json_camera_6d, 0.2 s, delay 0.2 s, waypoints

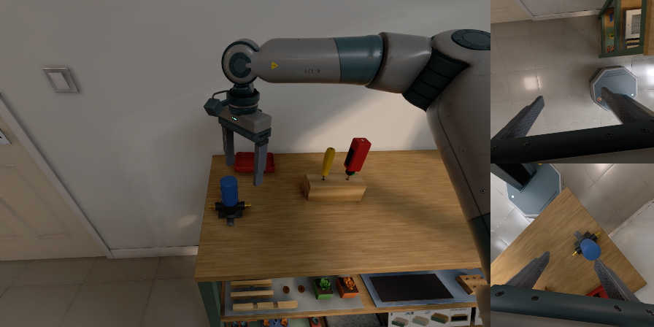R -5 17 525, 0 81 59, -67 -44 60, 100. L -503 102 257, 0 81 58, 99 -6 8, 128. Base. Head -6 36. Camera 521, 0 -81 -58
{"right": {"position": [-0.005, 0.017, 0.525], "rotation": [-0.742, 0.392, -0.543, -0.670, -0.440, 0.598], "gripper": 0.100}, "left": {"position": [-0.503, 0.102, 0.257], "rotation": [-0.104, -0.578, 0.809, 0.995, -0.061, 0.084], "gripper": 0.128}, "base": [0.000, 0.000, 0.000], "head": [-0.105, 0.620]}

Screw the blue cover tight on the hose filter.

{"right": {"position": [0.017, 0.019, 0.503], "rotation": [-0.730, 0.400, -0.554, -0.683, -0.422, 0.596], "gripper": 0.100}, "left": {"position": [-0.503, 0.102, 0.257], "rotation": [-0.104, -0.579, 0.808, 0.995, -0.060, 0.085], "gripper": 0.128}, "base": [0.000, 0.000, 0.000], "head": [-0.102, 0.620]}
